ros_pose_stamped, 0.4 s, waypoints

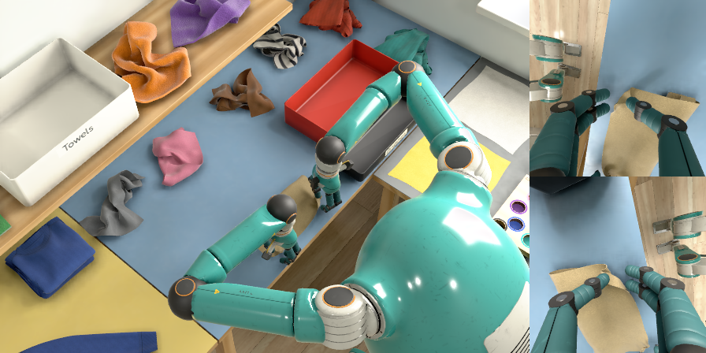R 397 -113 27, 6 0 -100, -97 25 -6, 21, tips 0 -20 146, 12 18 146, -12 18 147. L 384 90 27, 8 -1 -100, 98 18 7, 22, tips 0 20 145, 12 -19 146, -12 -19 146. Base. Camera -197 725 1614, 40 -41 -82, -76 -65 -4
right_pose: {position: {x: 0.3969, y: -0.1135, z: 0.0274}, orientation: {x: -0.613, y: 0.789, z: -0.017, w: 0.025}}
right_gripper: {position: 0.0214}
right_thumb: {thumb_x: 0.0000, thumb_y: -0.0202, thumb_z: 0.1456}
right_index: {index_x: 0.0115, index_y: 0.0182, index_z: 0.1463}
right_middle: {middle_x: -0.0115, middle_y: 0.0183, middle_z: 0.1467}
left_pose: {position: {x: 0.3839, y: 0.0896, z: 0.0269}, orientation: {x: 0.641, y: 0.767, z: 0.021, w: 0.033}}
left_gripper: {position: 0.0220}
left_thumb: {thumb_x: 0.0000, thumb_y: 0.0204, thumb_z: 0.1455}
left_index: {index_x: 0.0115, index_y: -0.0189, index_z: 0.1465}
left_middle: {middle_x: -0.0115, middle_y: -0.0185, middle_z: 0.1464}
base: {forward: 0.0000, left: 0.0000, turn_left: 0.000}

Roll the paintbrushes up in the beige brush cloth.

right_pose: {position: {x: 0.3939, y: -0.1137, z: 0.0484}, orientation: {x: -0.613, y: 0.789, z: -0.016, w: 0.023}}
right_gripper: {position: 0.0362}
right_thumb: {thumb_x: 0.0000, thumb_y: -0.0275, thumb_z: 0.1457}
right_index: {index_x: 0.0115, index_y: 0.0263, index_z: 0.1464}
right_middle: {middle_x: -0.0115, middle_y: 0.0263, middle_z: 0.1467}
left_pose: {position: {x: 0.3803, y: 0.0891, z: 0.0483}, orientation: {x: 0.641, y: 0.766, z: 0.020, w: 0.031}}
left_gripper: {position: 0.0353}
left_thumb: {thumb_x: 0.0000, thumb_y: 0.0270, thumb_z: 0.1456}
left_index: {index_x: 0.0115, index_y: -0.0259, index_z: 0.1466}
left_middle: {middle_x: -0.0115, middle_y: -0.0257, middle_z: 0.1465}
base: {forward: -0.0002, left: -0.0001, turn_left: 0.000}
